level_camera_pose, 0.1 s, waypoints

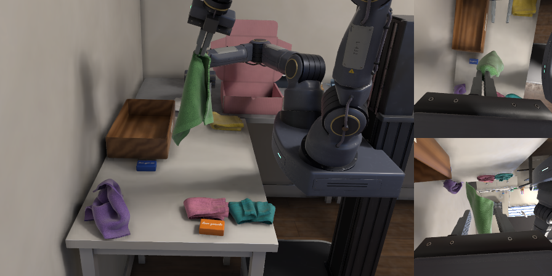R -11 418 1237, 1 31 -95, 100 0 1, 49. L -9 217 1020, -26 91 32, 96 26 5, 4. Base. Camera 1371, 1 42 91, 100 -3 0
R497604559501531405600500501049 L498554505474591532596526505004 B500500500

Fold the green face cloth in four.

L498554505474591532596526505000
